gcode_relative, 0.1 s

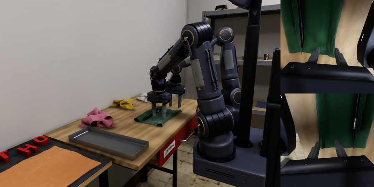R 362 -116 849, 0 0 -100, 100 2 0, 45. L 366 86 849, 0 -1 -100, -100 -2 0, 45. Base. Camera -106 1013 1219, 52 -82 -24, -85 -53 -3

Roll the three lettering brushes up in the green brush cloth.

T1 G91 G1 X9.3 Y4.4 Z1.6 A0.1 B0.1 C-0.3 S52.6
T2 G91 G1 X8.7 Y-4.2 Z1.6 A0.0 B0.0 C0.0 S52.7
